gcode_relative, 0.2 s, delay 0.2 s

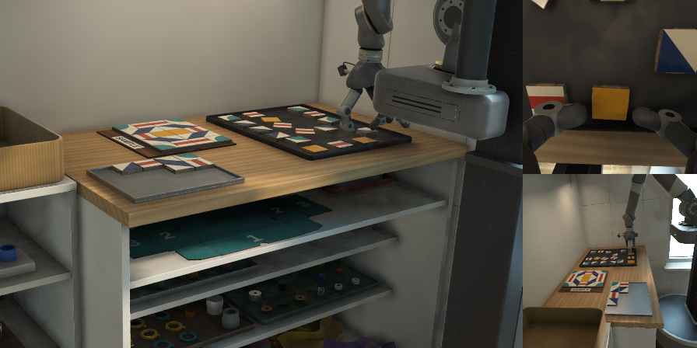R 454 -151 42, 0 1 -100, -5 -100 -1, 49, tips 0 -37 159, 30 122 159, 0 35 161, -30 122 159. Base. Camera -820 1243 498, 73 -61 -30, -63 -78 4

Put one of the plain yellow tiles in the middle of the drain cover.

G91 G1 X-0.7 Y0.1 Z-1.5 A0.0 B0.0 C0.0 S49.0
